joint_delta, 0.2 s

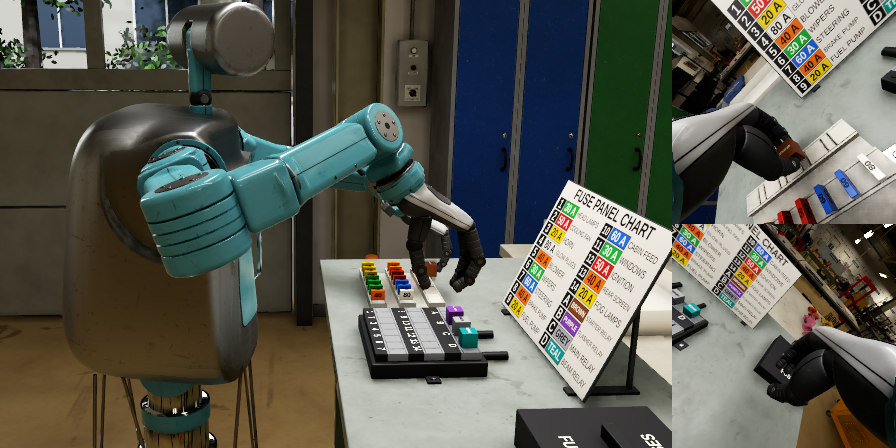R joints 119 83 -94 133 -104 78 -129, 417 -327 246, 0 0 -100, 100 1 0, 27, tips 15 26 124, 21 68 126, 4 68 125. L joints 59 62 -60 112 45 -67 51, 521 303 72, 0 0 -100, -100 -1 0, 22, tips 15 -29 124, 21 -66 125, 4 -67 125. Torso joints 317. Base. Camera 219 -1284 559, 6 97 -24, 100 -6 1

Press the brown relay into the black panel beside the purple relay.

R500500500499500499499500t500500500i500500500m500500500 L529452504526492424530485t502478493i499515495m500508497 B500500500
